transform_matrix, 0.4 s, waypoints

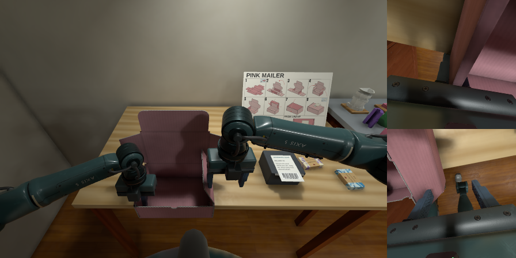R 380 -91 151, 0 -1 -100, 4 -100 1, 78. L 381 172 17, -16 0 -99, 0 -100 0, 9. Base. Head 0 40. Camera 112 -1 575, 77 0 -64, 0 -100 0
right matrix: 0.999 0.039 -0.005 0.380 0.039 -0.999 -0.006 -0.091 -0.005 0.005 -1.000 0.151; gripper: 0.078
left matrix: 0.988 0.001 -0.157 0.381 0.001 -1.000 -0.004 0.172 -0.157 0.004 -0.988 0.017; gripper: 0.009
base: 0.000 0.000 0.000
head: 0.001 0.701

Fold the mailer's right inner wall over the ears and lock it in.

right matrix: 0.999 0.040 -0.007 0.380 0.040 -0.999 -0.006 -0.058 -0.008 0.005 -1.000 0.119
left matrix: 0.985 0.001 -0.174 0.380 0.000 -1.000 -0.007 0.172 -0.174 0.007 -0.985 0.006; gripper: 0.007
head: 0.002 0.701
